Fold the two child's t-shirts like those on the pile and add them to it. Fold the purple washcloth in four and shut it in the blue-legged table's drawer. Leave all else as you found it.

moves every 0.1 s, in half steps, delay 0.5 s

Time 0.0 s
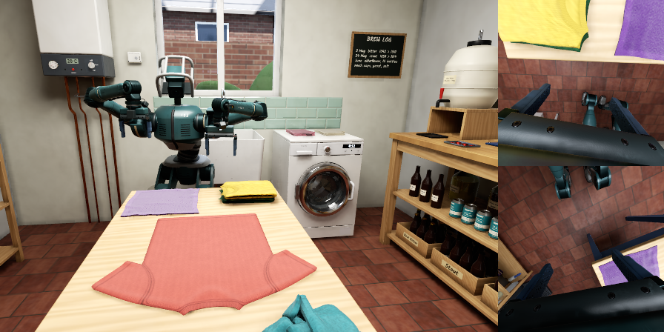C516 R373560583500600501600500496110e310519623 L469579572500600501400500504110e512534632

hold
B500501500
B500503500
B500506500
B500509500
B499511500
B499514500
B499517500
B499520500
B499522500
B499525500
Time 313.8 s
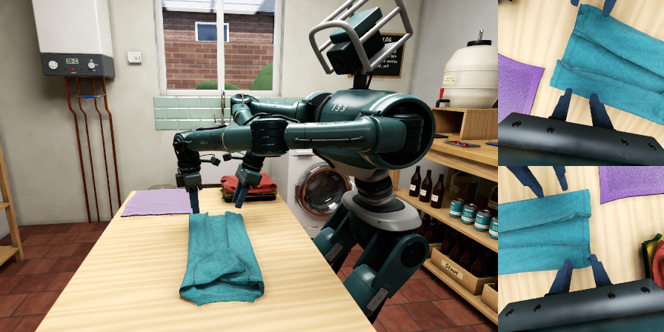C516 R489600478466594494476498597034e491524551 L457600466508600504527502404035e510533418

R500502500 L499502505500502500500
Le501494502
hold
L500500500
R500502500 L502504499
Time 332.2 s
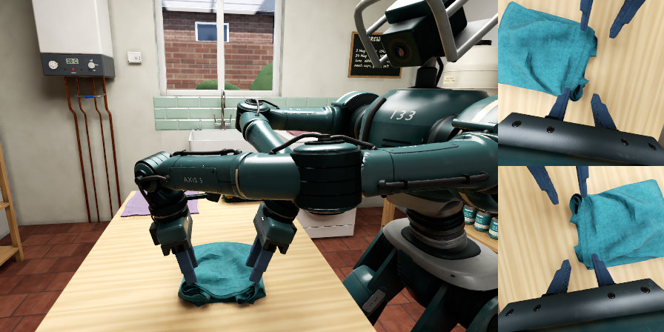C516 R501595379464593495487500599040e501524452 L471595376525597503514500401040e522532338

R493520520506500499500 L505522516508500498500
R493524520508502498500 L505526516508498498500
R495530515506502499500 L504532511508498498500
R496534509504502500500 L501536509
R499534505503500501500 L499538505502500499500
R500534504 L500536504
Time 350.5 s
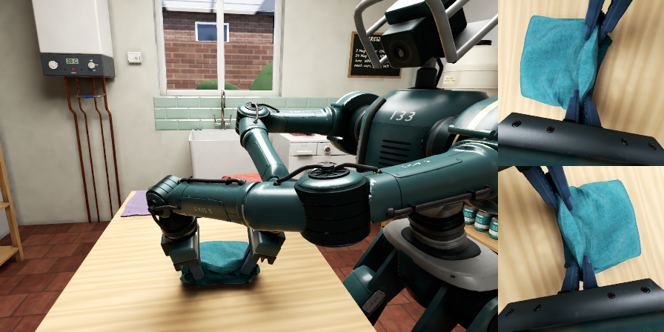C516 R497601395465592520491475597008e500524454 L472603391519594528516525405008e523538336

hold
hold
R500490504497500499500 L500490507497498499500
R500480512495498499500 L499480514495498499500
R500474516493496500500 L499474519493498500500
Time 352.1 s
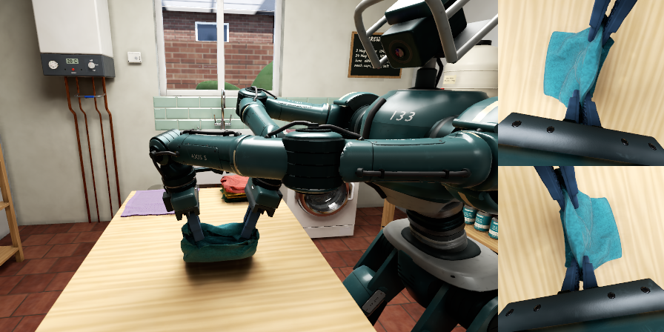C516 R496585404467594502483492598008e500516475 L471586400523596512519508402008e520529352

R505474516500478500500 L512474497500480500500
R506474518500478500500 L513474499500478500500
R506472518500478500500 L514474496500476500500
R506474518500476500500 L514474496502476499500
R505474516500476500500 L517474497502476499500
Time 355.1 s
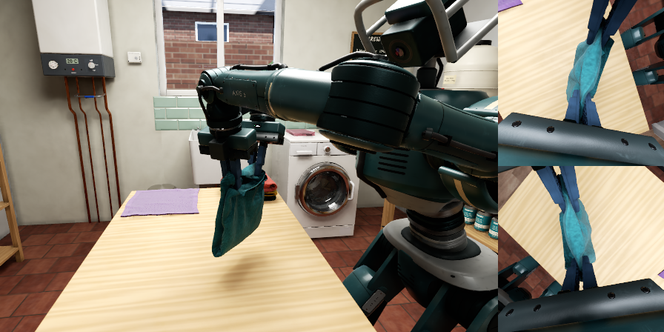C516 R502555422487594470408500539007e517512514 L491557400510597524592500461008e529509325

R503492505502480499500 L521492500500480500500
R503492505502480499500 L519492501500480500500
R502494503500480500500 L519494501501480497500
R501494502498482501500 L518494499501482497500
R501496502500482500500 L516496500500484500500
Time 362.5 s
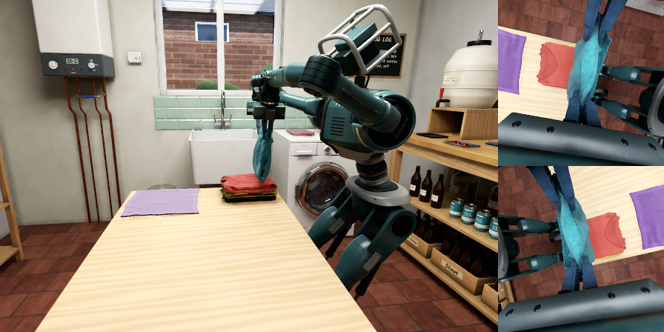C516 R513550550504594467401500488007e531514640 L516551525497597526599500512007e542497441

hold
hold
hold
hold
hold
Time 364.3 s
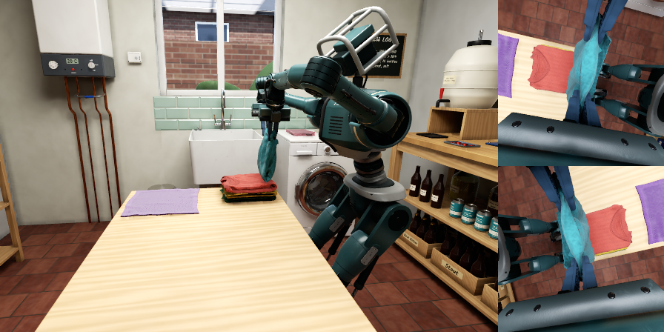C516 R520553553504595468401500487007e531515644 L523554528496597526599500513007e544498442

R512504497 L512506497500498500500
hold
R500500500
hold
hold
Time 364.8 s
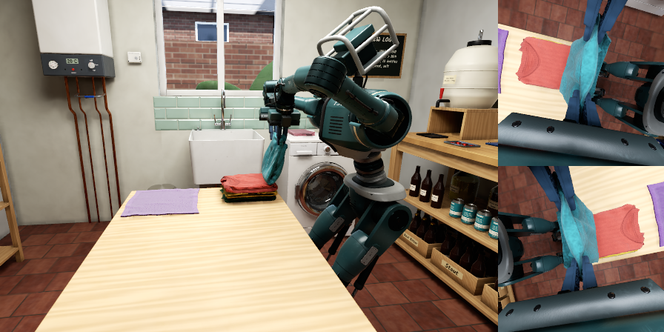C516 R527556552505595468401500485007e531515644 L531557526497597525599500514007e546498439

hold
hold
L499498498
hold
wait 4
R495504499499500498500 L495504499
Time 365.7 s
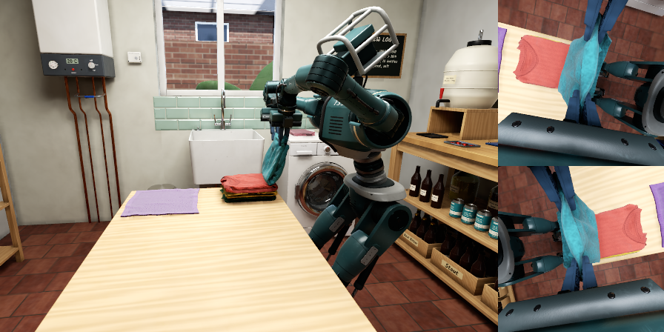C516 R527557551505595468401500485007e531516644 L531557526496597526599500515007e546497439

R487508498501500497500 L489508497501500497500
R483510498501500497500 L485510497500500496500
R483512498500498496500 L482510497500498496500
R480512498501498495500 L480512498501500495500
R477514497501500495500 L477514497501500495500
R475516496501500495500 L475516496501500495500
R473516497500500493500 L473516497500498493500
R470516496501500490500e489502485 L470516496501498490500
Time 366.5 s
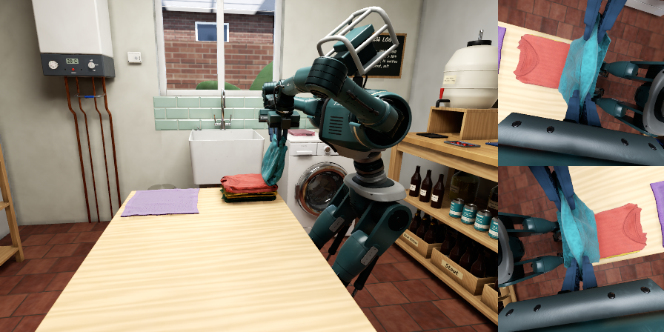C516 R525558551507594468401502485007e530517643 L529559526498597526599498515007e545499439

R467518496502500487500 L467516496502500487500
R465518495502500487500 L465518495503500485500
R465520495503500485500 L464518493503500485500e484524512
R463520496503500485500 L462520494503500485500e485520513
R465522495503500485500 L465520495503500485500
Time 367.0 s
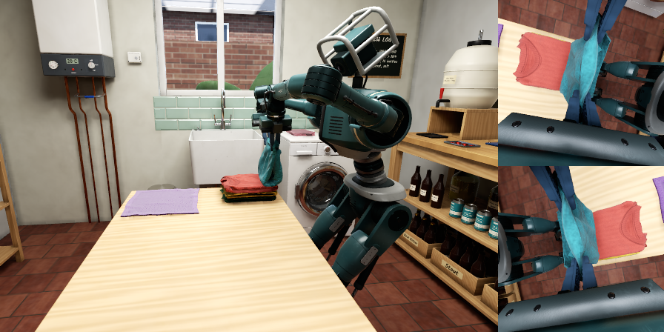C516 R518562550513594469402509485007e527519640 L522563525504596527598492515007e542505439

R466522497503500485500 L466522497502498483500
R467522496503500485500 L467522496502498483500
R467524496503500482500 L467522496503500485500
R470524496503500482500 L469522495503500485500
R472524495502500483500 L470524496502500483500
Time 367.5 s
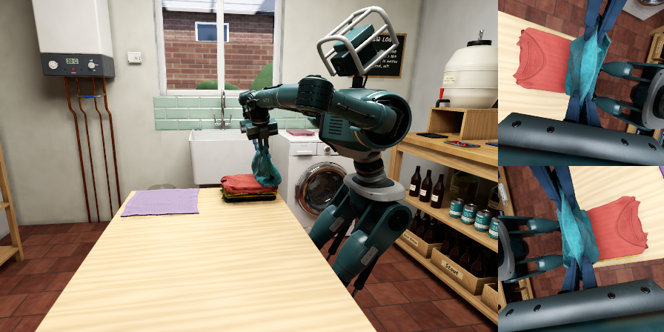C516 R509567549526592471404522485007e523522634 L513568523518594529596477514007e538512442

R473524497503500485500 L473524497502500483500
R476524498503500485500 L475522496503500485500
R477522497503500485500 L476522495503500485500
R479522496503500485500 L479522496501500486500
R480522498504500486500 L480520498501500486500
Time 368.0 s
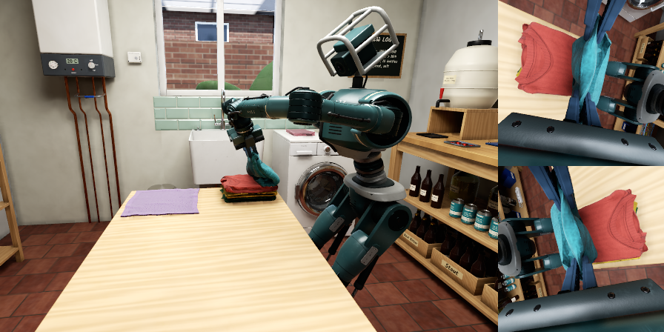C516 R500573547541587473409538486007e518527625 L504574522532589531591462514007e534520448

R483520498502500487500 L483520498502500487500
R485518497502500487500 L485520497500500488500
R486518499503500489500 L486518499501500490500
R487518498502500492500 L487516498501500490500
R490516499502500492500 L489514497501500490500
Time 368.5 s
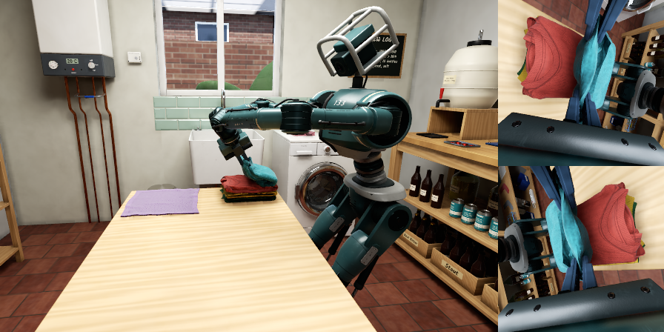C516 R494579546553581475415551487007e514532616 L498580521545583533585449513007e530527457

R492512498502500492500 L490514499500500493500
R493510500500500493500 L493512500500500493500
R495510499501500495500 L495508499
R497506499 L497506499501500497500
hold
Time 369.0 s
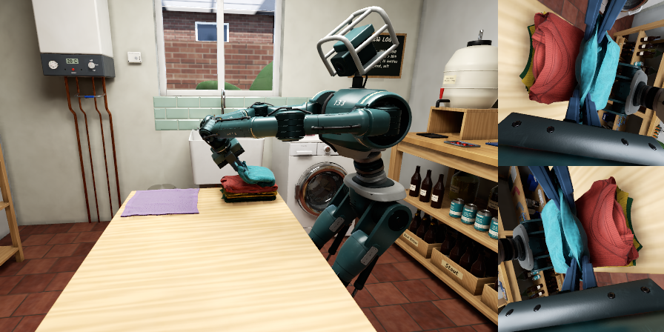C516 R490584546561576476421560488007e512535608 L494585520554577534579440512007e528533465

R500500500499500498500
hold
R500500500
hold
hold
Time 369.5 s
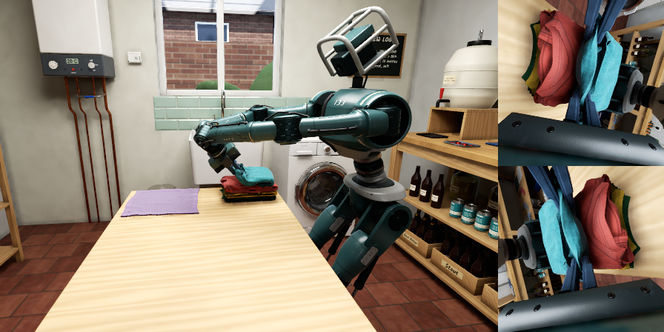C516 R488587545565573477424564489007e512537604 L492588520557574535576436511007e527535469

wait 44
R495506499499500503500 L495504499
R491510496500500504503 L491510496499500503503
R491510496500500504500 L491510496499500505500
R492508498499500505507 L492508498499500505505
R491506501498500508500 L490506499500500507500
R488504500498500513504 L488504500500500512505e499486491
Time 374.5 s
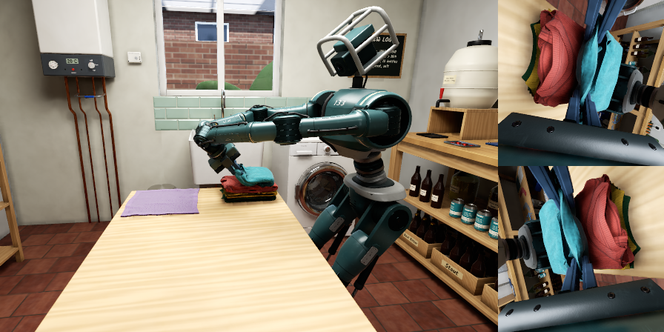C516 R488587545565572477424564488007e512537604 L492587520557574535576436511007e527535469

R485502497497500515500 L486502496498500517500
R485502497498500517500 L485502497497500518497
R482502497497500518500 L482502497497500518500
R477502497497500518500 L477502497497500518500
R475502496498500520500 L475502496499500519500
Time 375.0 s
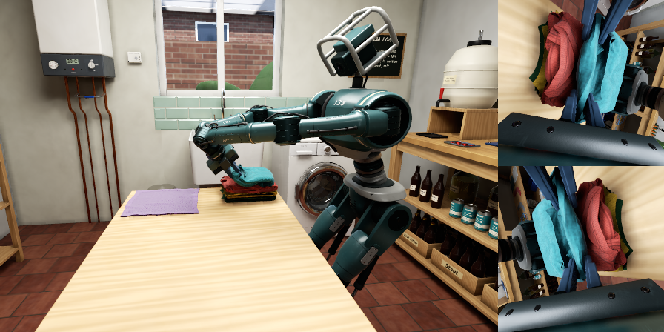C516 R486589545560576476421559488020e512537604 L489590520553577534579440512020e527534469

R473502497498500520500 L473502497499500519500
R473502497498500517500 L472500495498500517500
R473500497497500515500 L472500495497500515500
R474498494498500513500 L475500496496500514503
R477496497498500513500 L477496497498500513500
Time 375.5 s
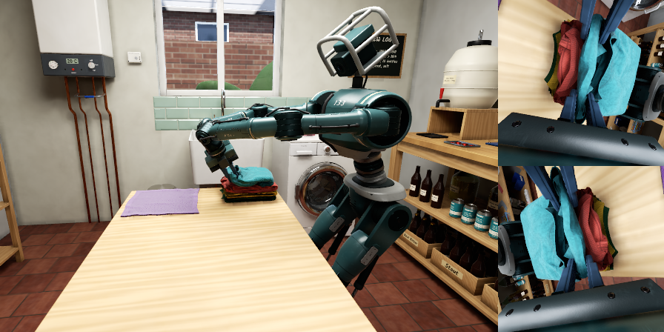C516 R481590544549583474413547486020e512535606 L485590519541585532587453513018e528531466

R485492497498500513500 L485490497498500513500
R493486500498500513504 L493486500498498513503
R497478499498500513500 L498478501498500513500
R500472500497500515506 L500472500497500515500e508464474
R504466500497500518500 L504468500498500520500
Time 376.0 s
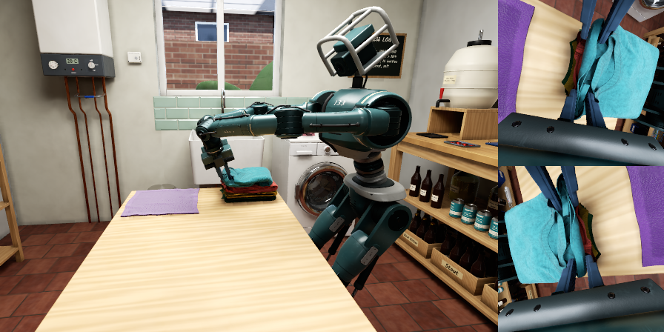C516 R474590543535590472406532486020e512534607 L478591518527592530594468514021e528529465

R513464502496500521500 L513466502498500520505
R524464502496500521500e517468550 L525466504498500520500
R533468504497500518504e518470547 L533466504497500518500
R535472505498500513500 L537472504499500514500
R532478503497500511500 L533480504499500510500
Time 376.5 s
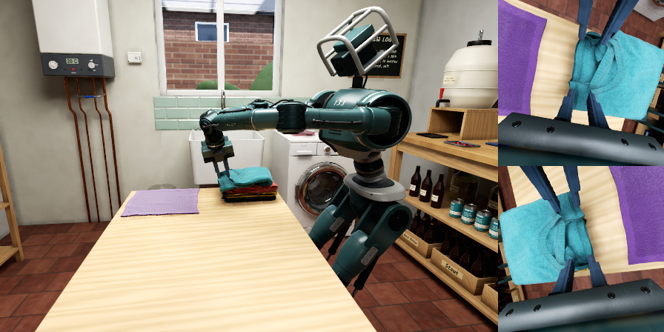C516 R472585543524593471403521485026e513531612 L476586517516595528597480515024e529524461

R519488501 L518490503499500505500
R505496501 L505496501
hold
hold
R511506503 L511504498
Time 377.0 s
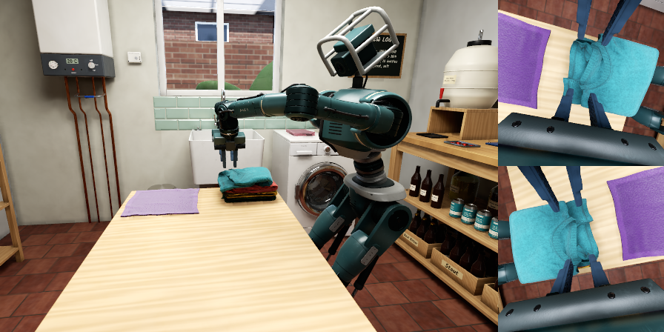C516 R479576544508594468401503485030e517524624 L482577518499597526599497515029e534514450

R522510506500500500496 L521510500500500500497
R529516511 L529516497
R530520512500500500495 L533520497
R528528512 L530528496
R523532508 L524532498e502508492
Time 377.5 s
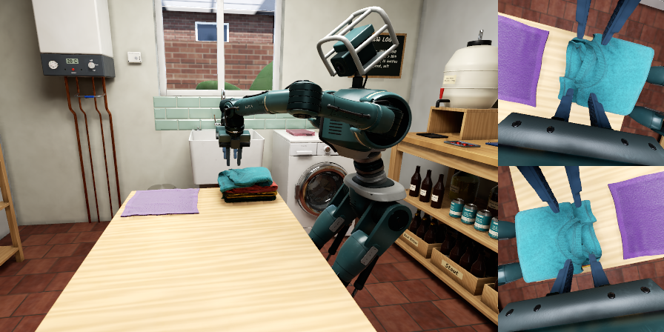C516 R481575544505594467401500485030e518523627 L485576519496597525599500515029e535512448

R514536504 L513536499e499508498
R508538502 L507538500
R503538501 L504538502
R501536502 L503536501
R502532499 L500532500
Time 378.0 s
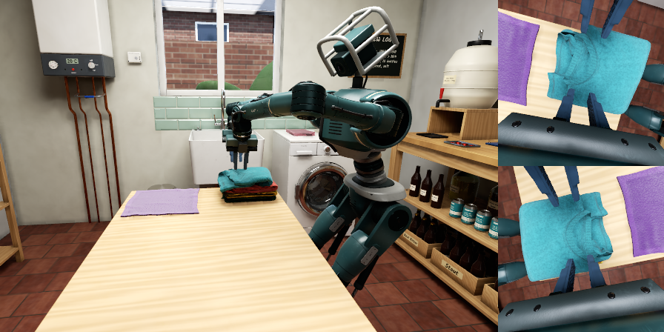C516 R488580547505594467401500485024e521525632 L493581518496597525599500515026e537514444

R500526500 L500526500
R500514500 L500514500500500500497
L500506500500500500508
L500500500500500500510
hold
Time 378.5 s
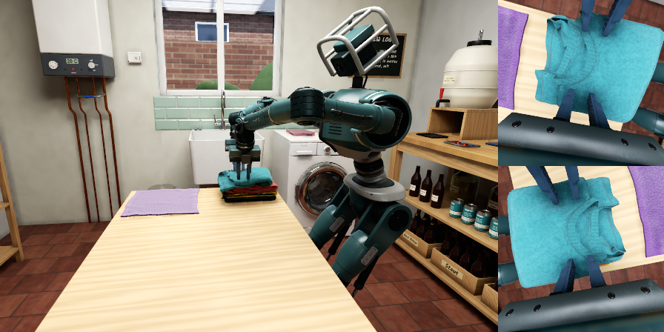C516 R490590547505594467401500485024e521530632 L494591518496597525599500515026e536518444

R500500500 L500500500500500500490
L500500500500500500490
hold
hold
hold
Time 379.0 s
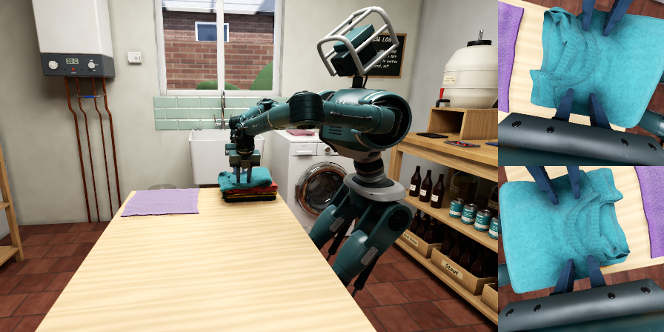C516 R490593547505594467401500485024e521531632 L494594518496597525599500515034e536519444

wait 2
R495500499 L496500498
R490500499 L492500498
R487502498 L487502498
R486502496 L486500499
R487500498 L486500499
R488500500 L487500498
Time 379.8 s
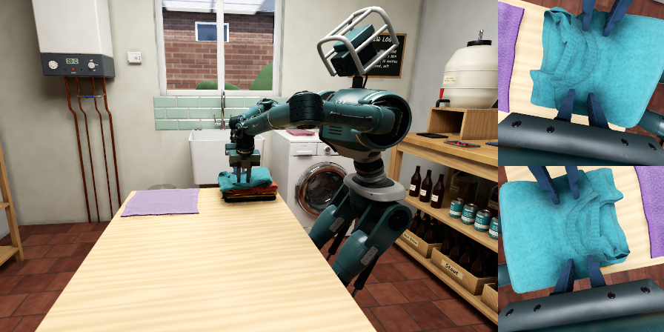C516 R490593547505594467401500485024e521531632 L494594518496597525599500515024e536519444

hold
hold
hold
hold
hold
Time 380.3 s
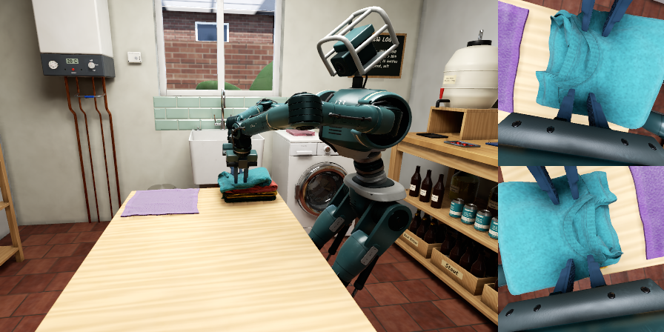C516 R487593547505594467401500485024e520531630 L491594518496597525599500515024e535520445

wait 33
L498502501
R497502499 L498504501
L497506499
R497502499
R495500499 L493502500
R490500499 L488502500e499494505
R487500498 L485502497
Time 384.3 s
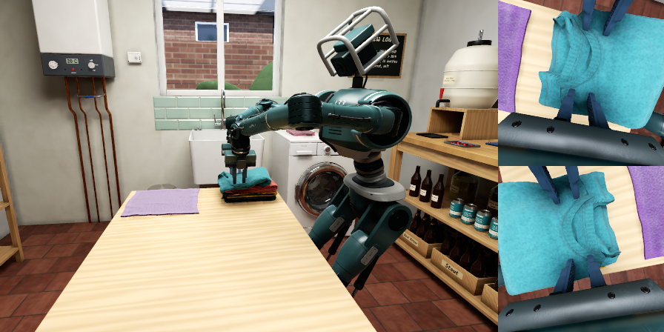C516 R486593547505594467401500485024e520531630 L490594518496597525599500515024e535521446

R485502497 L485500497
R485502497 L485500497
R487500498 L487500498
L492500498
hold
